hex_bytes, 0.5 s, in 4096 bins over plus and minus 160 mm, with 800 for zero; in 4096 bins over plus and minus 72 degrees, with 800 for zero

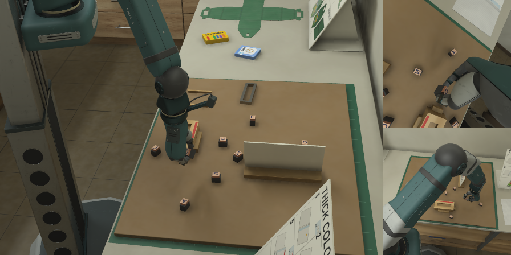R -60 859 1053, 21 79 58, -31 61 -73, 10, tips 15 28 124, 15 62 125, 7 45 63. Base. Camera 960, -4 59 80, 100 6 0

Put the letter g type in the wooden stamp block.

67264096881E8A2BF2FFF800800800800800800800800800800800800
